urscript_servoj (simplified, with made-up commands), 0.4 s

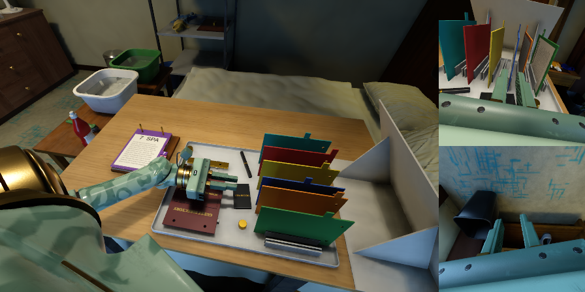R joints -21 18 -15 47 129 28 -72, 23 -443 456, 10 -41 -91, 79 59 -18, 30. L joints -11 42 -5 104 148 -53 89, 405 222 882, 52 -85 -6, -85 -52 -5, 15. Torso joints 324. Base. Head 39 46. Camera 134 51 1361, 54 44 -72, 63 -78 0
right: servoj([-0.3700, 0.3219, -0.2573, 0.8150, 2.2437, 0.4833, -1.2563])
right: rq_move(186)
left: servoj([-0.1835, 0.7249, -0.0955, 1.8141, 2.5764, -0.9238, 1.5604])
left: rq_move(220)
set_torso([0.324])
set_base([0.000, 0.000, 0.0000])
set_head([0.6811, 0.8018])

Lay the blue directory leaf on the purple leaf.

right: servoj([-0.3707, 0.3218, -0.2570, 0.8161, 2.2430, 0.4834, -1.2561])
left: servoj([-0.1180, 0.6684, -0.1134, 1.7591, 2.5931, -1.0185, 1.6279])
set_head([0.6793, 0.8027])
